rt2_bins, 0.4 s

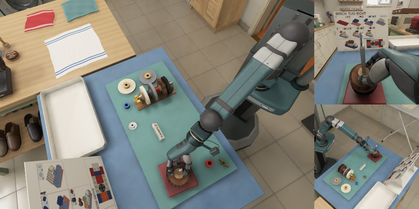R 739 -31 957, 48 45 -75, 68 -73 0, 19, tips 16 22 124, 15 67 125, 7 45 62. Base. Camera 820 -22 1647, -31 -34 -89, -67 74 -4

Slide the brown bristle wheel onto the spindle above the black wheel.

0 95 127 142 128 128 126 190 126 111 130 126 145 131 128 128 128 128 128 128
